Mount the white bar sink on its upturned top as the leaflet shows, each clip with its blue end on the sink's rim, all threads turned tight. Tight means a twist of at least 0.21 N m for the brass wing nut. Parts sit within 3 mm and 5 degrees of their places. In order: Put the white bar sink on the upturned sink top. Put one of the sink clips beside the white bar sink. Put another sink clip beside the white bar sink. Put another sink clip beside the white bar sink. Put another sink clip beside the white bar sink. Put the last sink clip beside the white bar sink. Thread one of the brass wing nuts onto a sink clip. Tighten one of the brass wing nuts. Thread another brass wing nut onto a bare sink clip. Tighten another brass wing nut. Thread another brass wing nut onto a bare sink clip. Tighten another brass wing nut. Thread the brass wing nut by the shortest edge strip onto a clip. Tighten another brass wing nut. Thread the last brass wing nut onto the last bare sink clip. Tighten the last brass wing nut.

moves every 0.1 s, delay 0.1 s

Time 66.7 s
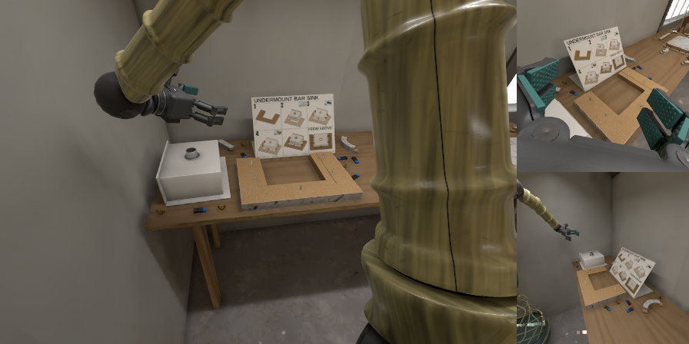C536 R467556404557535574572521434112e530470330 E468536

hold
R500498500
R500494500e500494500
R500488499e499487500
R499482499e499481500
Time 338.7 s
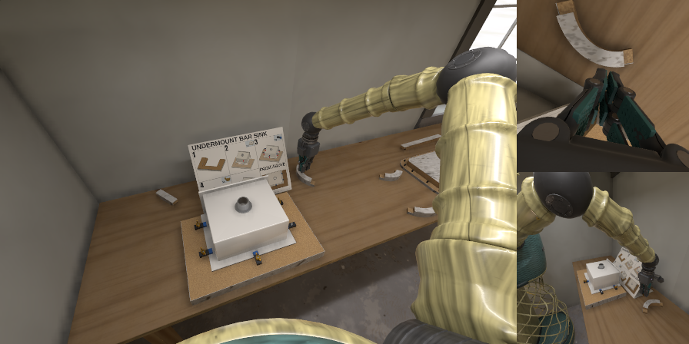C541 R554667444500600501567501425003e607540363 E481541

R482495435498465500500e522487482
R480498436499467499500e519490484
R480499436499467499500
R481501436499467500500
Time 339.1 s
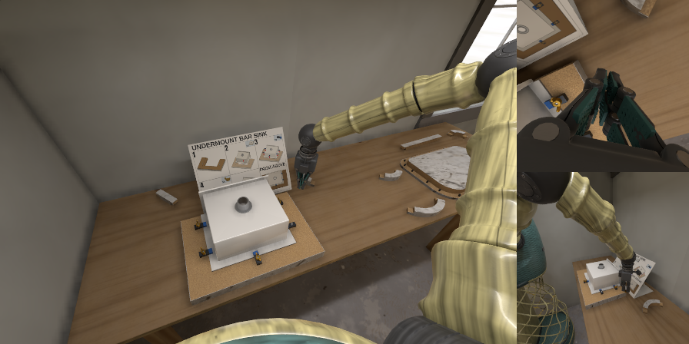C541 R546665416500600501595500470003e618533354 E481541

R482502435499466500500e511495490
R483503436499466500500e509497492
R487503441499468500500e506496494
R490502449499472500500e504497496
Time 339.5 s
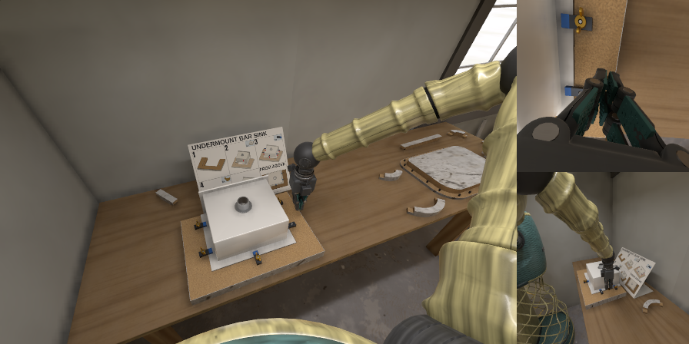C541 R538665388499600501598500521003e622530350 E481541

R494502461499480499500e503499498
R497502473499487499500
R499502487499494500500
R499501496
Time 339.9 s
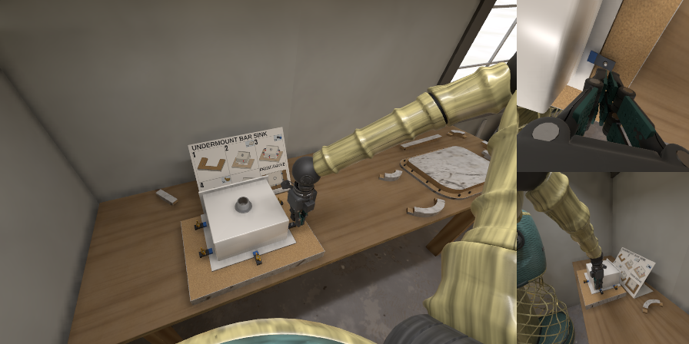C541 R536666373500600500588500547003e623529348 E481541

hold
hold
R500499500
hold
R498503503
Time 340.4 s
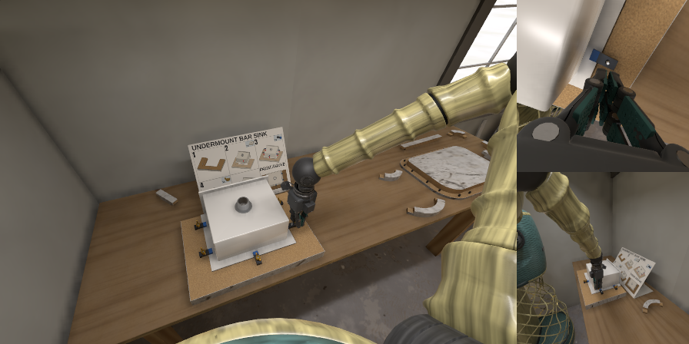C541 R536666373500600500588500547003e624529348 E481541

R494508510
R493511513
R494512511
R496508507
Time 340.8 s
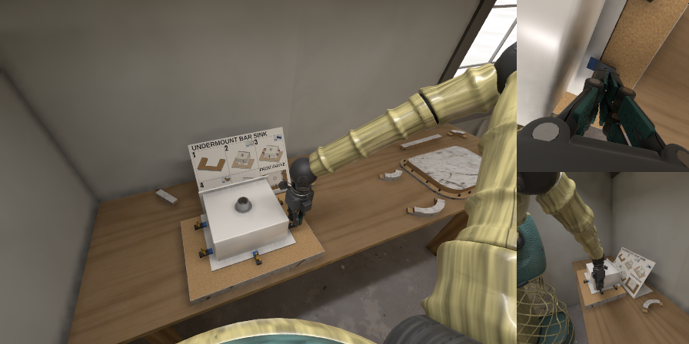C541 R534669376500600500588500547003e620530351 E481541

R498503502501500500500
hold
hold
hold
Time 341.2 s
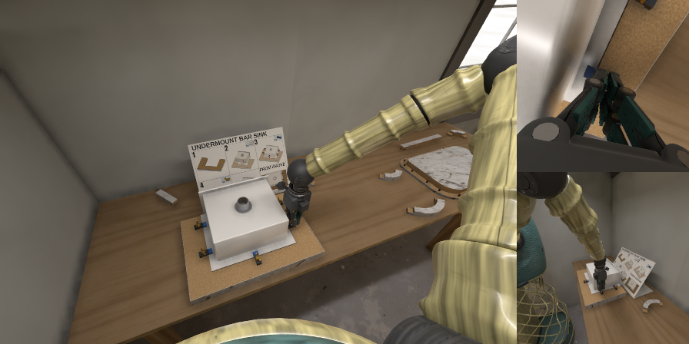C541 R533672378500600500588500547003e617531354 E481541

R500502499
R500505499500499499500
R500505500
R499504500e501505502
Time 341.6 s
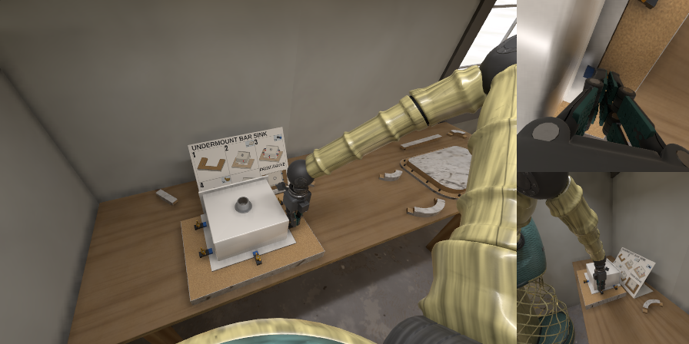C541 R533673378500600500588500548003e616531354 E481541

R499504499e502506501
R500504500e500503501
Re500501501
hold
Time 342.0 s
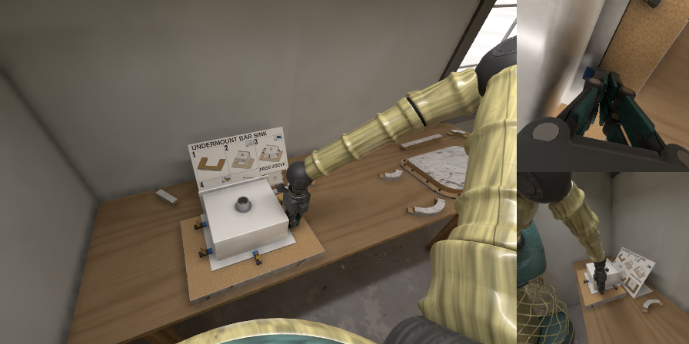C541 R533674378501600500588499548003e616533355 E481541

hold
hold
Re495494501
Re485486503
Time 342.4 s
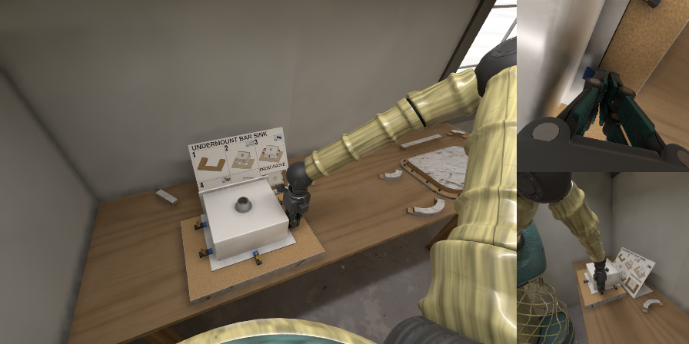C541 R533674378501600500588499548003e617533355 E481541

R499502500500500500500e478480504
Re474479504
Re473479503
Re472479503
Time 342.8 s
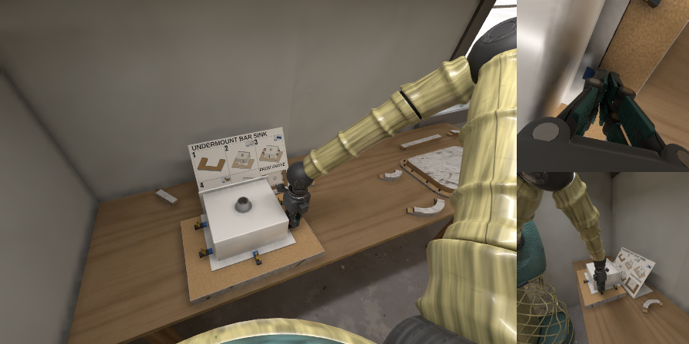C541 R533674378500600500588500548003e609525356 E481541

Re471480503
Re469481503
Re469482503
Re469483503
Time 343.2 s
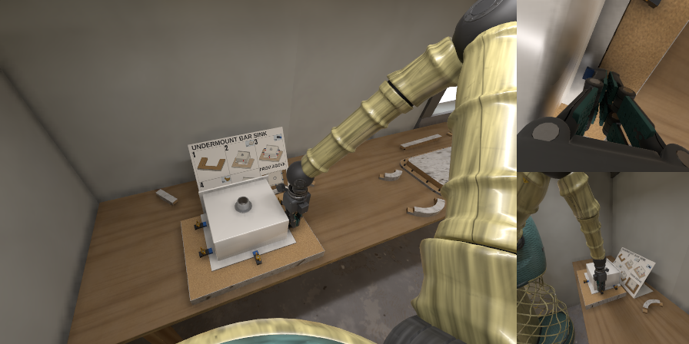C541 R533674378500600500588500548003e597516357 E481541

R500502500500510500500e469485502
R499502499500531500500
R499502499500548500500
R499502500500554500500
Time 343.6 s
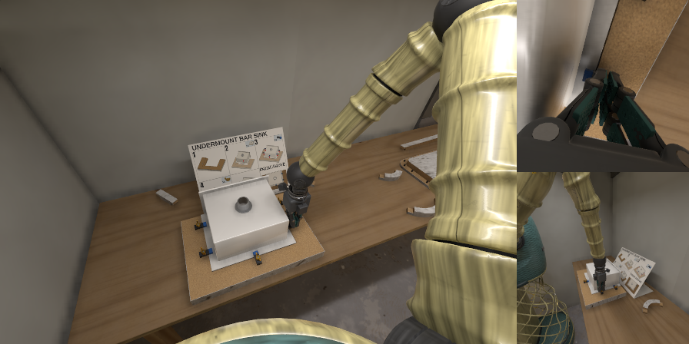C541 R533674378500600500596500528003e585510358 E481541

R499502500500556500500
R499502500500557500500
R500502500500557500500
R500502500500556500500
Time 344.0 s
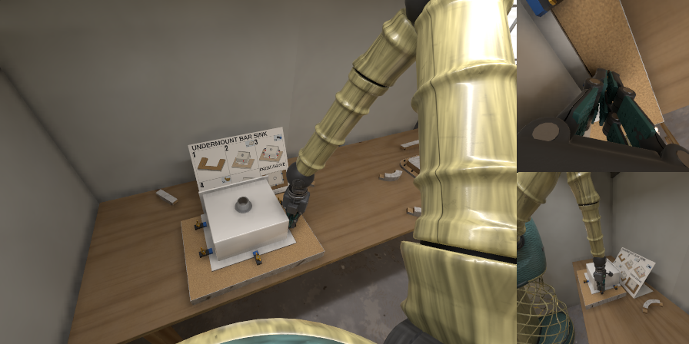C541 R533674378500600500586500448003e570504357 E481541

R500502500500556500500
R500502500500557500500
R500502500500557500500
R500502499500556500500
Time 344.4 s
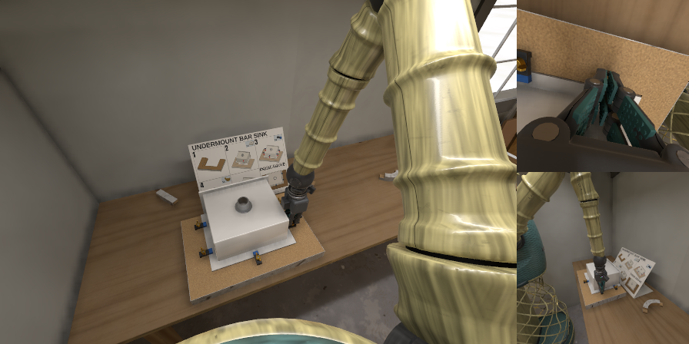C541 R533674379500600500518500402003e553500356 E481541

R501502499500556500500
R501502499500557501500
R501502499500557501500
R501502499500556501500
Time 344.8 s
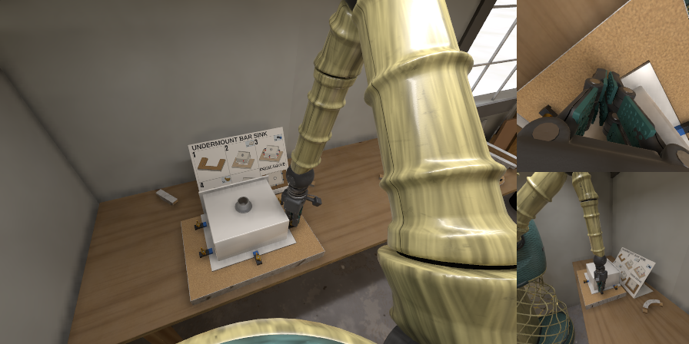C541 R533674379500600501438501421003e544499355 E481541

R501502499500556500500
R500503499500557500500
R500503498500557500500
R500503498500556500500
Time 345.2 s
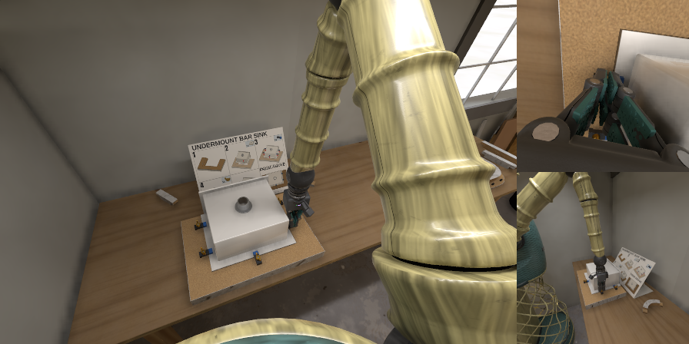C541 R533674379500600501400500494003e537499355 E481541

R500503498500556501500
R500503498500557501500
R500503498500557500500
R500503498499556500500
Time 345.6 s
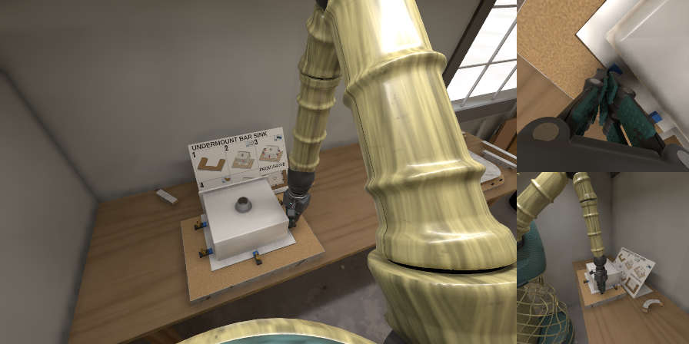C541 R534674379500600501430499571003e532499354 E481541

R499503498499556501500
R499503498500557501500
R499503499500557500500
R499503499499556500500
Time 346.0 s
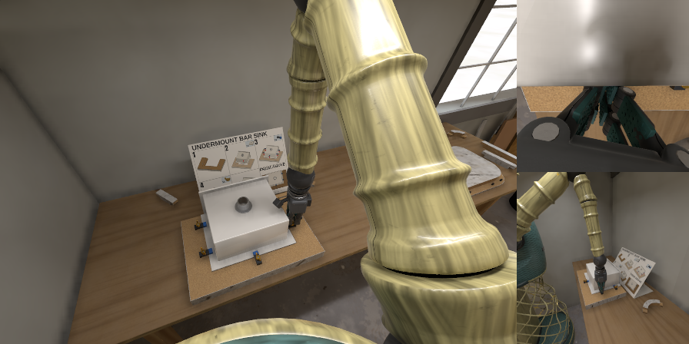C541 R534674379501600501507499600003e524499352 E481541

R499503499500556501500
R499503499500557500500e469509495
R499503499500548500500
R499503500500526500500
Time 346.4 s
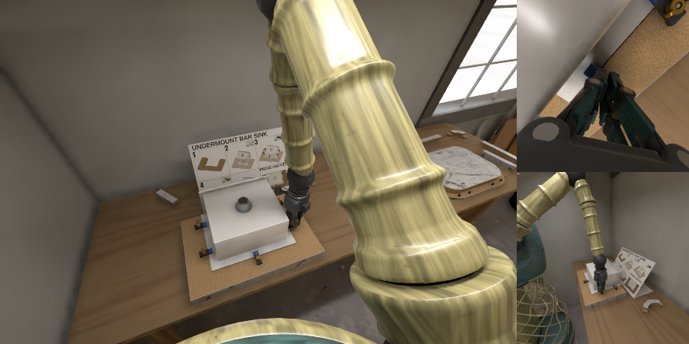C541 R534674378500600500579500561003e510502350 E481541

hold
hold
R500503500500500500511
hold
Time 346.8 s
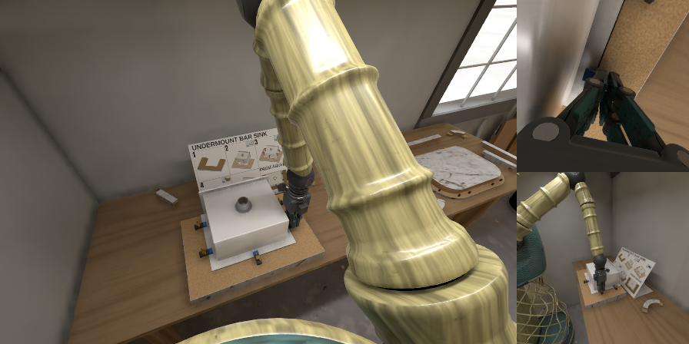C541 R534674378500600500591500542003e506503349 E481541

R499502500
hold
R500499500
R500492499
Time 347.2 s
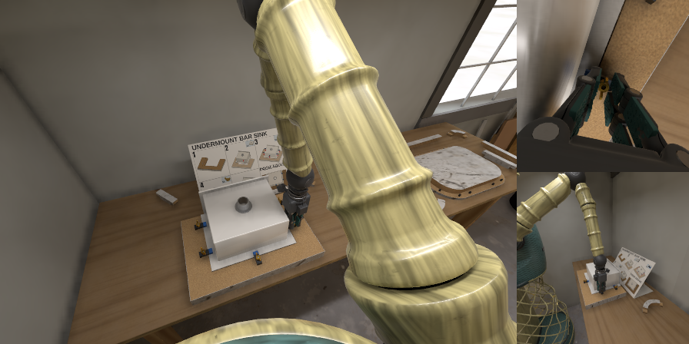C541 R533675378500600500591500542017e506503349 E481541

R500484500500499500500
R500486500500480500500
R500493500500456500500
R501499500500444500500
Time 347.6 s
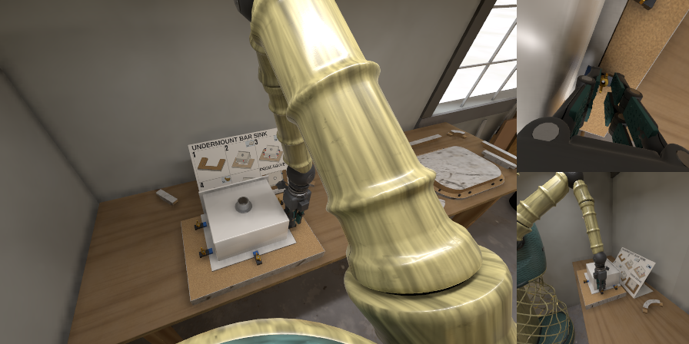C541 R534670378500600500585500553017e507500347 E481541

R501501501500442500500
R499500500500442500500
R498499499500441499500
R499499499500441499500
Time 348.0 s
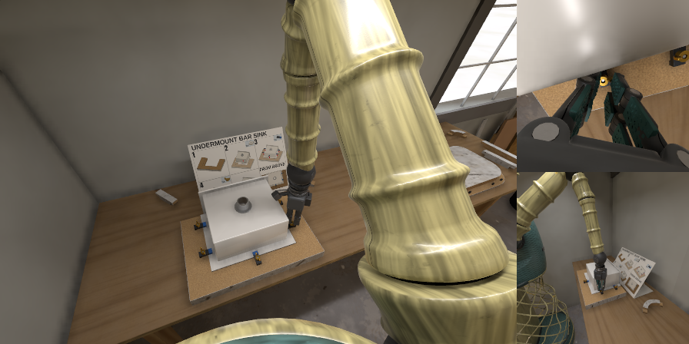C541 R533670378500600500515500599017e521496349 E481541

R500500500500442500500
R500501500500442500500
R500500500500441500500
R500499500500441500500
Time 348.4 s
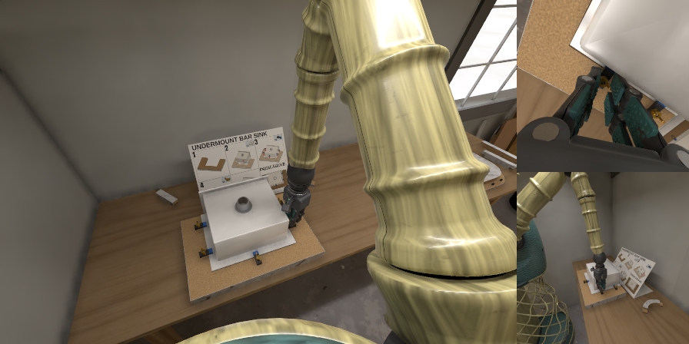C541 R533670378500600501432500573017e530495350 E481541

R500499500500442500500
R500500499500442499500
R500500500500442499500
R499500500500442500500
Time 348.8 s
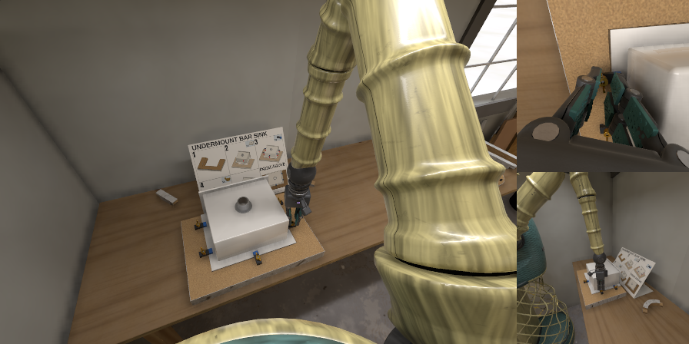C541 R533670378500600501400500492017e538495351 E481541

R500500499500441500500
R501500499500441499500
R500500500500442499500
R499500500500442500500
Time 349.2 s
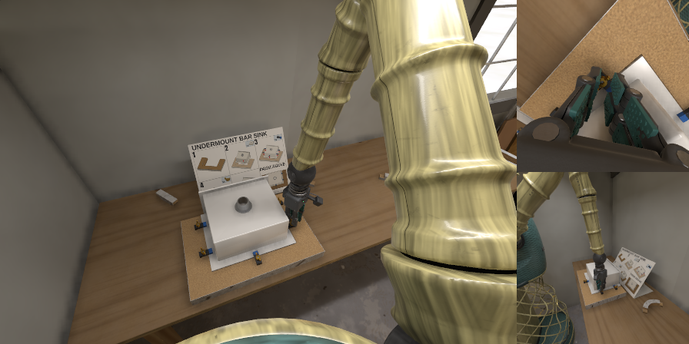C541 R533670378500600500444500417017e546495352 E481541

R500500500500442500500
R501500500500442500500
R500500500500441500500
R499499500500441500500
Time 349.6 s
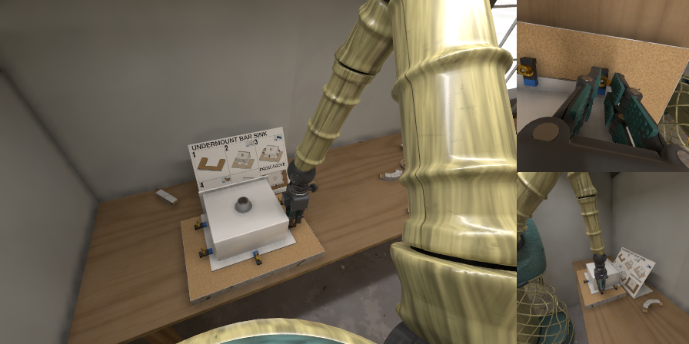C541 R533670378500600500530500405017e559497354 E481541

R499499500500442499500
R500500500500443499500
R500500500500444500500
R500500499500445500500
